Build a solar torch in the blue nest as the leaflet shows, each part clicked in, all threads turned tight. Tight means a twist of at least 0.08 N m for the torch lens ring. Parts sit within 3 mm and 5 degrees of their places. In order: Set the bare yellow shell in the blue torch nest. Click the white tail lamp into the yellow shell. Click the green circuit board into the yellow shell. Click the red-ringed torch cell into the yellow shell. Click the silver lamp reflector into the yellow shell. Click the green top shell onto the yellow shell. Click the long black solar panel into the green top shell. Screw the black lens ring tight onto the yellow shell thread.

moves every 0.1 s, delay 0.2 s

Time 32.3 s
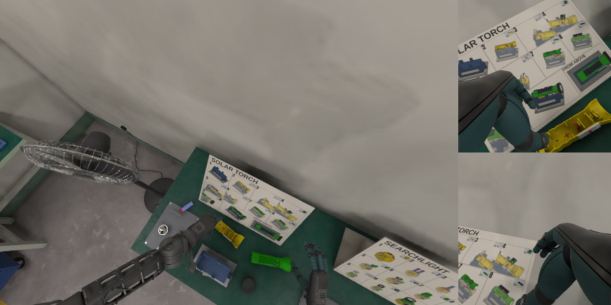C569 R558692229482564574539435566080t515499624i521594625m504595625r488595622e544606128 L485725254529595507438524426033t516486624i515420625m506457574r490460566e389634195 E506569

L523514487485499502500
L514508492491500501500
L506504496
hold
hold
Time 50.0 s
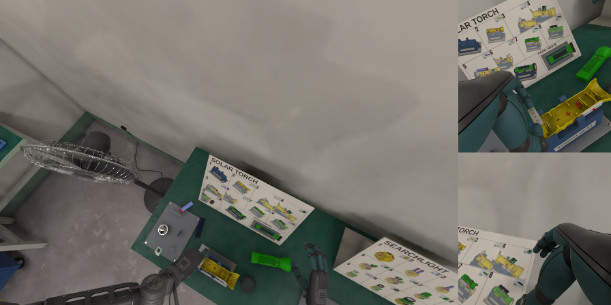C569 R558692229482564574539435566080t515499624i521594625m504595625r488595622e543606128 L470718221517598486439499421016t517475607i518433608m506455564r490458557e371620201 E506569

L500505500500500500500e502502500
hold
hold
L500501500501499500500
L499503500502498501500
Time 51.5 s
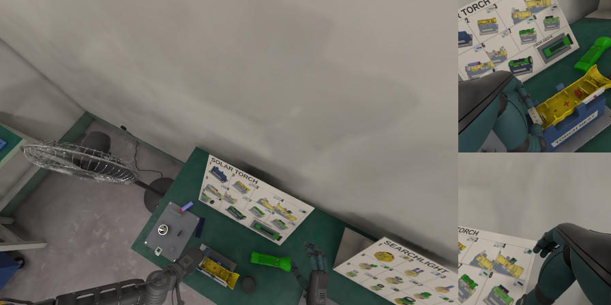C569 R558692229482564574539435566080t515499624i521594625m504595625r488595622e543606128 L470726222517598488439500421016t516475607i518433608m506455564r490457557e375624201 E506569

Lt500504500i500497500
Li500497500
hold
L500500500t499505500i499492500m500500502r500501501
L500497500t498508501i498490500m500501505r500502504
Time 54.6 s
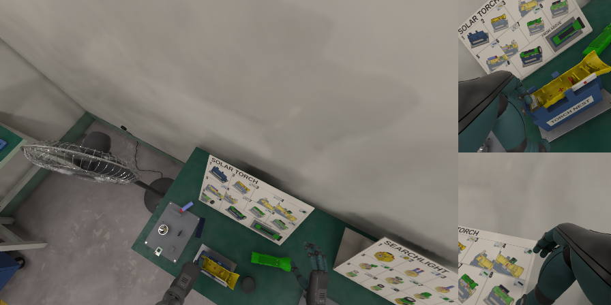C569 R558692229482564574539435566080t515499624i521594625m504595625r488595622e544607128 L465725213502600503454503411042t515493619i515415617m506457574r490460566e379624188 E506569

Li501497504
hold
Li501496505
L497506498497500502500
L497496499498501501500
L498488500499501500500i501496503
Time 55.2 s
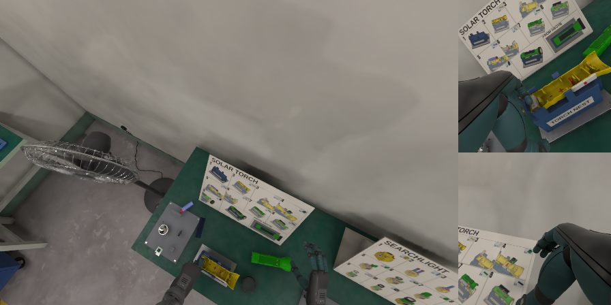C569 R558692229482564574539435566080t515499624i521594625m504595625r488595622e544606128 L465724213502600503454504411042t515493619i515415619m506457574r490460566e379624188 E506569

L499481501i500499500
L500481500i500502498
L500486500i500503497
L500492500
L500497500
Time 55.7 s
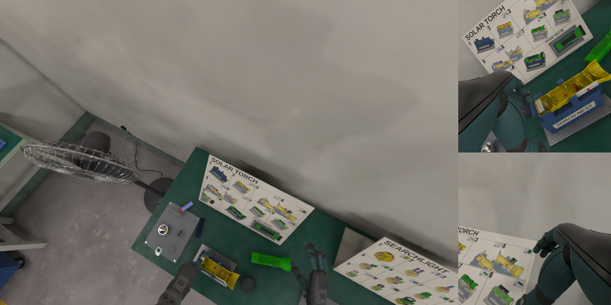C569 R558692229482564574539435566080t515499624i521594625m504595625r488595622e544606128 L465716213503600503453504412043t515493619i516413620m506457574r490460566e375620188 E506569

hold
L500500500
hold
Li499499501
Lt500504503i499494504
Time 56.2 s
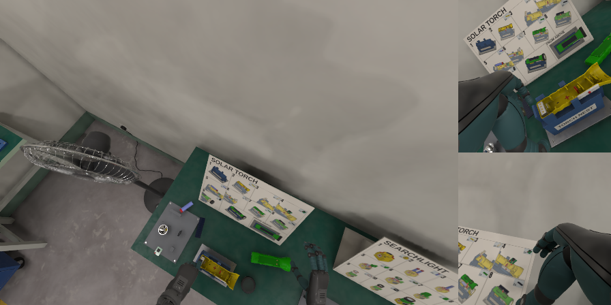C569 R558692229482564574539435566080t515499624i521594625m504595625r488595622e543606128 L465716213503600502453503412043t515493619i516414619m506457574r490460566e374619188 E506569

Lt500511505i499487505
Lt498516504i500484503
Lt502514501i501488500
Lt501509499
Lt501504500
hold
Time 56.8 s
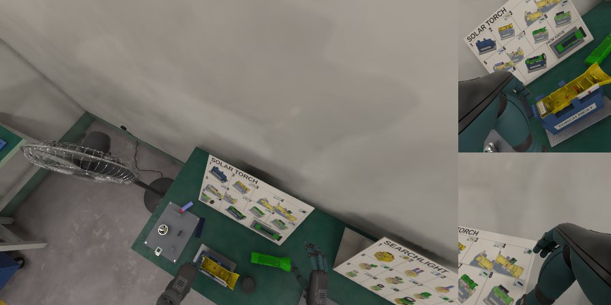C569 R558692229482564574539435566080t515499624i521594625m504595625r488595622e543606128 L465716213503600502453503412067t514508623i515396624m506457574r490460566e374619188 E506569

hold
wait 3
L498498502500503499500t500486502i500515502
L494496505499507498500t500483502i500518502
L486498509497514496500t500485501i500516501
L480503512495521494500t500489500i500512500
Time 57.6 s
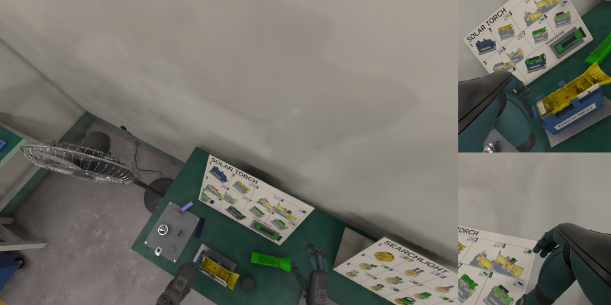C569 R558692229482564574539435566080t515499624i521594625m504595625r488595622e543606128 L465715213503600502452504413067t516510623i515398624m506457574r490460566e374619189 E506569

L476508515493525493500t499489500i499512500
L475511515492526493500t499487500i499512500
L479510514492524494500t500489500i500512500
L483509511493520496500t500491500i500511500
L486508510494517497500t500491500i500506500
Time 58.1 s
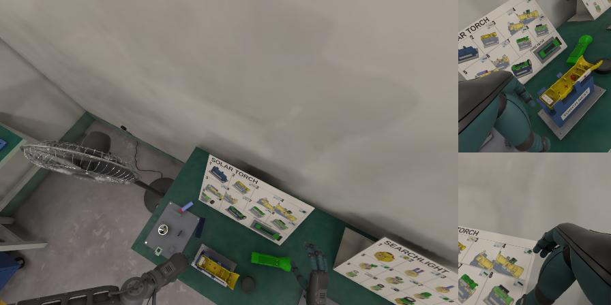C569 R558692229482564574539435566080t515499624i521594625m504595625r488595622e544606128 L455717218512599490424503435033t515487625i515422625m506457574r490460566e363610205 E506569

L486508509495516497500t500498500i500502500
L487508509495514498500t501496499i501507499m500500499r500500499
L488508508495514498500t500496500i500503500m500500501r500500501
L488508510494515498500t500495499i500504499m500499500r500500499
L485509511493517499500t500497500i500499500r500500501e513498543
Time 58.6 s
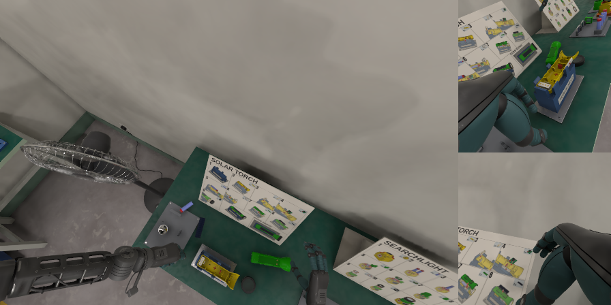C569 R558692229482564574539435566080t515499624i521594625m504595625r488595622e543606128 L447722223512596476407502462018t515477625i515432625m506457574r490460566e362606225 E506569

L484511512493519500500i500499500
L481515512491524501500m500500501
L478517515490527501500
L477518518489528502500
L478518515489528503500
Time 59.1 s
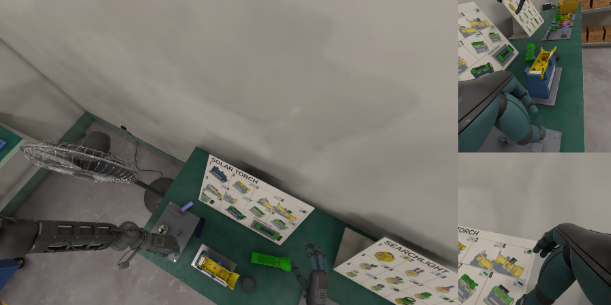C569 R558692229482564574539435566080t515499624i521594625m504595625r488595622e543606128 L439727227503592462400501495013t515473624i515434625m506456574r490460566e370606246 E506569

L481518514490527503500e535521520
L484517512492523503500e531521511
L488513506494516503500
L494509504497509502500
L498504502499504501500
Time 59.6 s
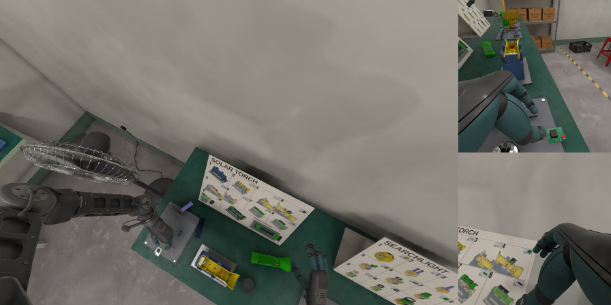C569 R558692229482564574539435566080t515499624i521594625m504595625r488595622e543606128 L426736235478584450409501541013t515473624i515434625m506456575r490460566e387615259 E506569

hold
hold
hold
L499501498
L498502496
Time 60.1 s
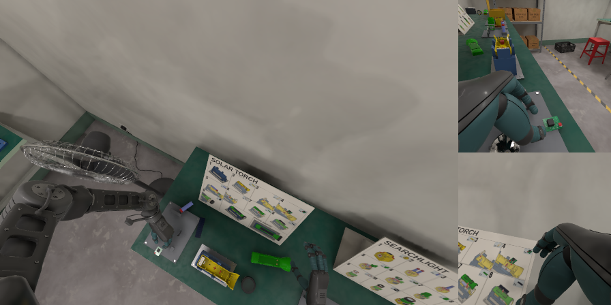C569 R558692229482564574539435566080t515499624i521594625m504595625r488595622e543606128 L425738236472582450413500549013t515473624i515434625m506456575r490460566e392617261 E506569

L498502495
L498502495500501501500
L498502495e498503495
L498502495
L497502494
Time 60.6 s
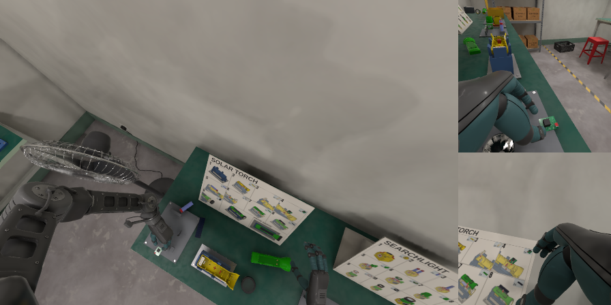C569 R558692229482564574539435566080t515499624i521594625m504595625r488595622e543606128 L424739234471582450413499549013t515473624i515434625m506456575r490460566e391618260 E506569

L498502495
L498502495
L498503495
L499504497500501500500
L500505498
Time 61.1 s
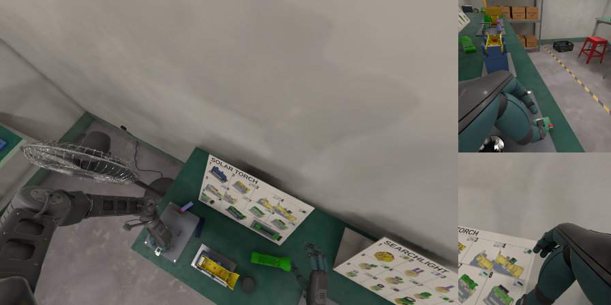C569 R558692229482564574539435566080t515499624i521594625m504595625r488595622e543606128 L422740232471582450413499549013t515473624i515434625m506456575r490460566e390619258 E506569

L499505498
L498505498
L499506499
L501505500
L500500500t499500500
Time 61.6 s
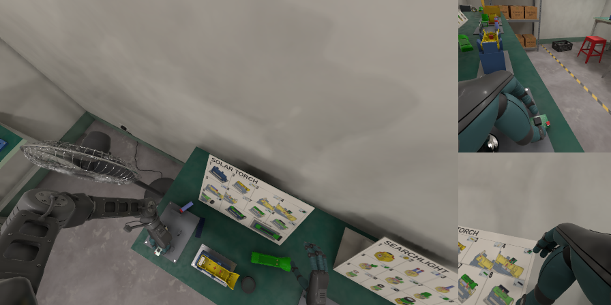C569 R558692229482564574539435566080t515499624i521594625m504595625r488595622e544606128 L422743230471582451413499550013t515473624i515434625m506456575r490460566e392621257 E506569

Li499499500
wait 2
Lt499500500
hold
Lt499497500i500502500
Lt499495500i500504500
hold
Lt499495500i500504500
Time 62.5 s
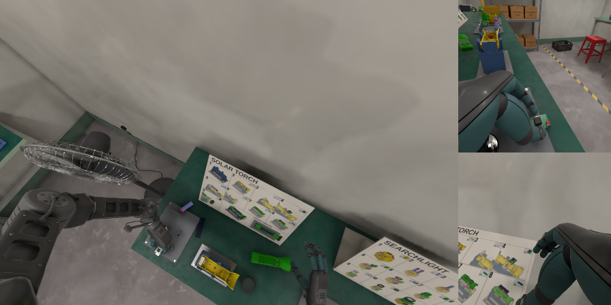C569 R558692229482564574539435566080t515499624i521594625m504595625r488595622e544606128 L422743230471582451414499550012t515472624i515434625m506456575r490460566e392621257 E506569

Lt499495500i500504500
Lt499495500i500504500
Lt499495500i500504500
Lt499494499i500505500
Lt499496498i500503499m500500499r500500499
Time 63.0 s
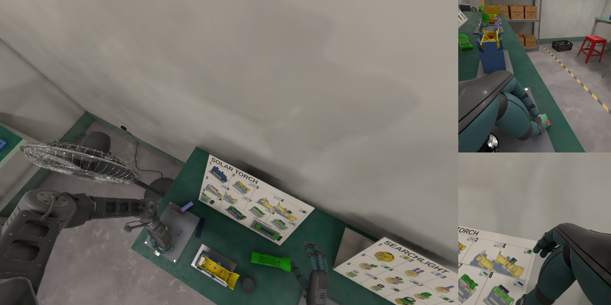C569 R558692229482564574539435566080t515499624i521594625m504595625r488595622e544606128 L422743231471582451414499550003t516466625i516440625m506456575r490460566e392621257 E506569

Lt500493497i501506497m500500497r500500497
hold
Lt500494499i501506499m500500497r500500497
Lm500500497r500500497
Li501506499m500500497
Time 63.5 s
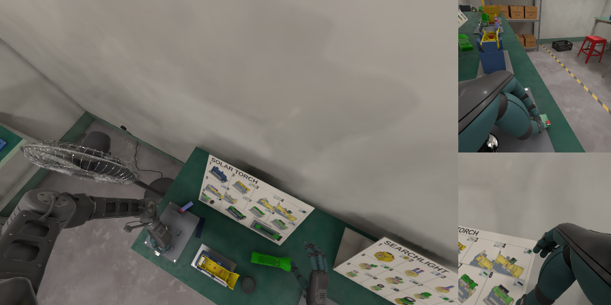C569 R558692229482564574539435566080t515499624i521594625m504595625r488595622e544606128 L422743231471582451414499550001t516464624i516440625m506456572r490460564e392621257 E506569

Lm500500497r500499498
L500500500
L501495500t500494498i501506498
L502487499
L508474498
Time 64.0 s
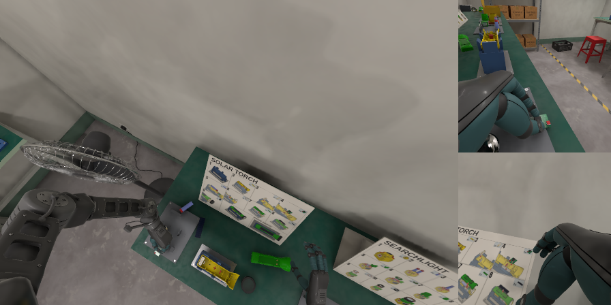C569 R558692229482564574539435566080t515499624i521594625m504595625r488595622e544606128 L422743231471582451414499550001t516464625i516441626m506456568r490459560e392621257 E506569

L516463496e478476504
L528460493
L538462490500499500500
L548468488e500493506
L551475487499499499500
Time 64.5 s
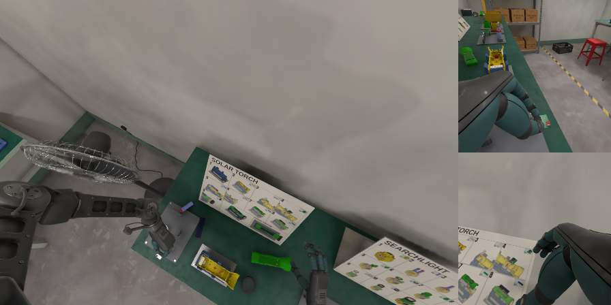C569 R558692229482564574539435566080t515499624i521594625m504595625r488595622e544606128 L433725228471582451413499550001t516464625i516441626m507456568r490459560e384609261 E506569

L554482485499499499500
L556486487
L557490486500499500500
L556493485500498500500
L557497485
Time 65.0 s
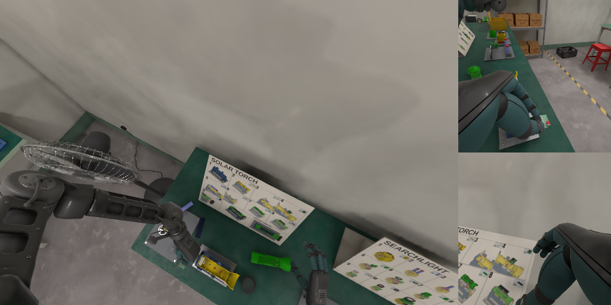C569 R558692229482564574539435566080t515499624i521594625m504595625r488595622e543606128 L461715220472582450413499549001t516464625i516441626m507456568r490459560e394613267 E506569

L557500486
L554505487499499499500
L547509488
L533512491500499500500
L519512495
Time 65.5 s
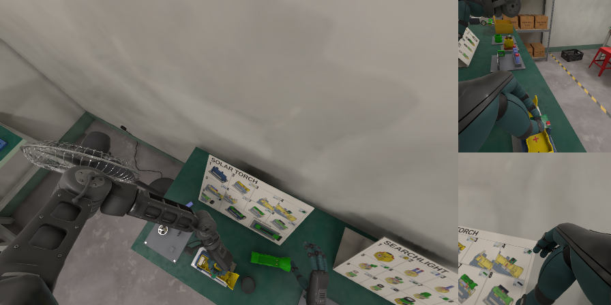C569 R558692229482564574539435566080t515499624i521594625m504595625r488595622e543606128 L487716213473582449412500548001t516464625i516441626m507456568r490459560e412620270 E506569

L507508498
L501503499
hold
hold
L500502500499498497500t501495499
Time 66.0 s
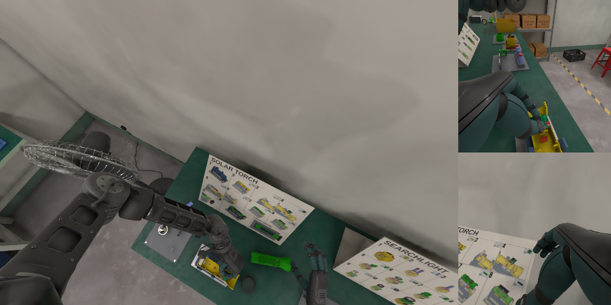C569 R558692229482564574539435566080t515499624i521594625m504595625r488595622e543606128 L494720211473582449412500547001t516464625i516441626m507456568r490459560e421625268 E506569

L499504499497497495500
L497506498497497496500
L499506499
L500506500
L500505500
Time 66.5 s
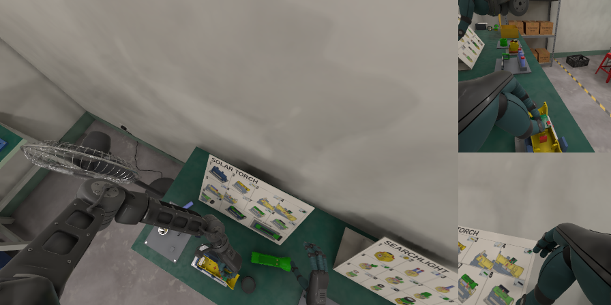C569 R558692229482564574539435566080t515499624i521594625m504595625r488595622e544606128 L494721211479581446410506544001t516465625i516441626m507456568r490459560e418627264 E506569

L500504500
hold
L500501500
Lt500496499i500504499
Lt500499500i500501500
Lt500501500i500499500
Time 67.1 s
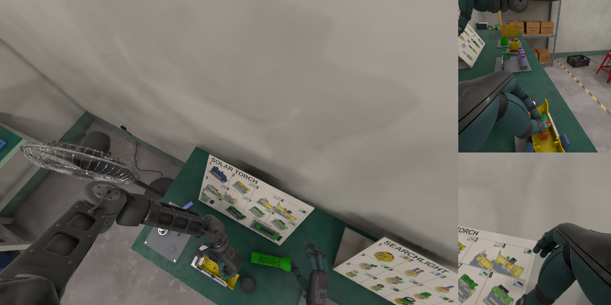C569 R558692229482564574539435566080t515499624i521594625m504595625r488595622e543606128 L494723211479581446410506544001t516464625i516441626m507456568r490459560e418628263 E506569

Lt500504500i500497500
Lt500506500i500496500
hold
hold
Lt500506501
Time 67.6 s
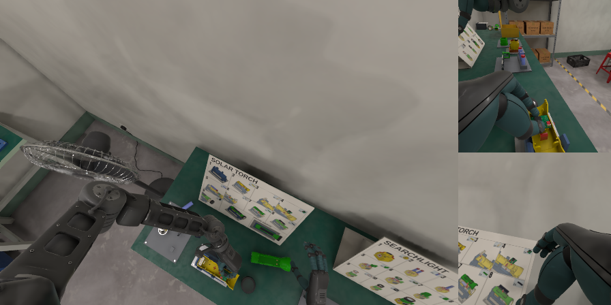C569 R558692229482564574539435566080t515499624i521594625m504595625r488595622e543606128 L494723211479581446410506544003t517465624i516438626m507456568r490459560e418628263 E506569

Lt500506501
L499497500t500507501
L499493500
L499492501t499505501m500500501r500500501
L500493501t498494500i500507500m500500506r500501506
L501496500
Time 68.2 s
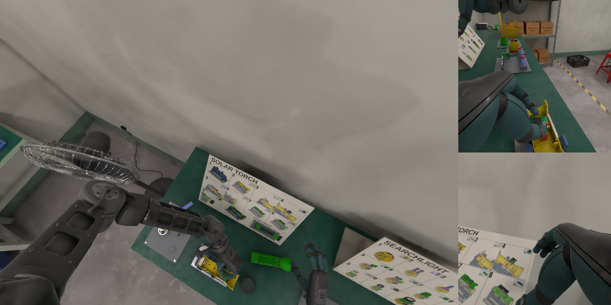C569 R558692229482564574539435566080t515499624i521594625m504595625r488595622e543606128 L494722211479581446410506544010t517472625i516436626m507456568r490459560e417628264 E506569

L501499499t499492499i500508499
L502501498t500493499i501508499
L501502498t500494499
L501502499t500496500
Lt500496500i500502500
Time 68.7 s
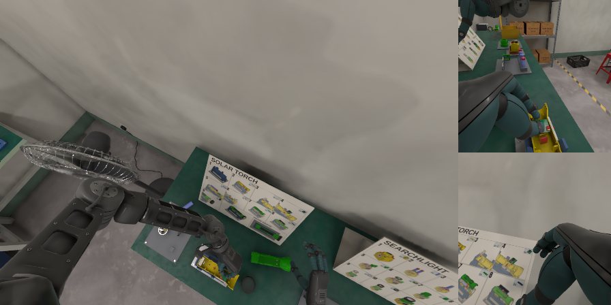C569 R558692229482564574539435566080t515499624i521594625m504595625r488595622e544606128 L494720211479581446410506544000t515464624i516445626m507456574r490460566e417627265 E506569

Lt500496500
Lt500498499i500502499
Lt500494498i501508498m500500499r500500498
Lt500495498i501507498m500500497r500500497
Lr500500497
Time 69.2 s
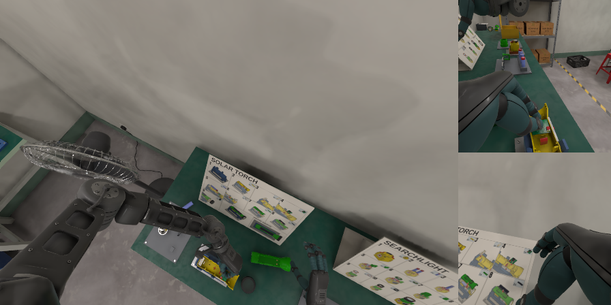C569 R558692229482564574539435566080t515499624i521594625m504595625r488595622e543606128 L495721210479581446410506544000t515460624i516448626m506456574r490460566e418627264 E506569

L499503500m500500497r500500497
L499506500m500500497
L499505500t501495499r500499498
L500503500t501494498i501506498
L500502500t500493498i501507498m500500498r500499498
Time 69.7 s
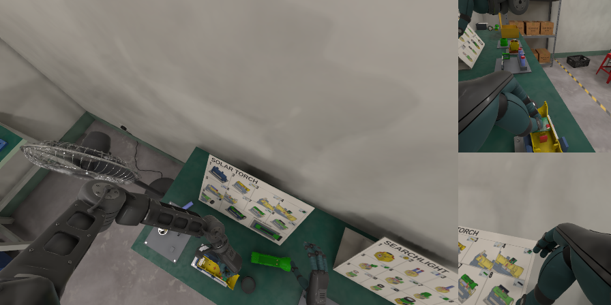C569 R558692229482564574539435566080t515499624i521594625m504595625r488595622e543606128 L494722210479581446410506544000t515460624i517449625m507456569r490460562e418628264 E506569

L500501500t500493498r500499498
L499500500500497499500m500500498r500499498
L499501500500495499500
L498501500500494500500t500491497i501507497
L499501500500494500500
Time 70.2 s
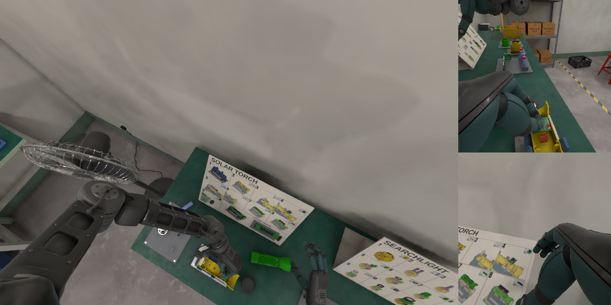C569 R558692229482564574539435566080t515499624i521594625m504595625r488595622e543606128 L494722210481581445409507541000t516461625i517450625m507456567r490458559e417628263 E506569

Lm500500499r500500499
hold
L500500500
hold
hold
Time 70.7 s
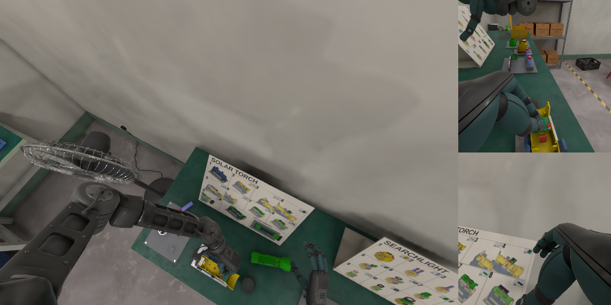C569 R558692229482564574539435566080t515499624i521594625m504595625r488595622e544606128 L494722210484581444407507536000t515461625i517451625m507456565r490458558e414628262 E506569

L500500499t500493498i501504498m500500501r500500501
L500498499
Lm500500502r500501502
Lt500495499i500499500m500500503r500501502
Lm500500504r500501504
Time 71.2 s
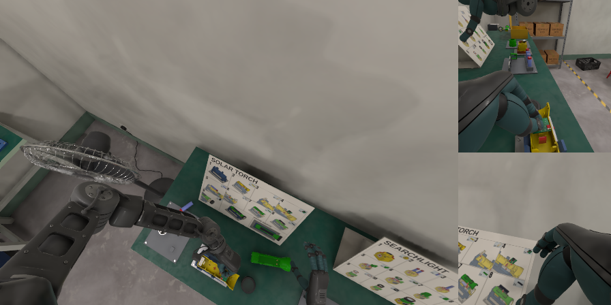C569 R558692229482564574539435566080t515499624i521594625m504595625r488595622e544606128 L494722210484581444407507536000t515462625i517451625m507456566r490458559e414628263 E506569

Lm500500504r500501504
Lt500495499m500500504r500501504
hold
Lt500496499i499499500m500500502r500500502
hold
Lm500500501
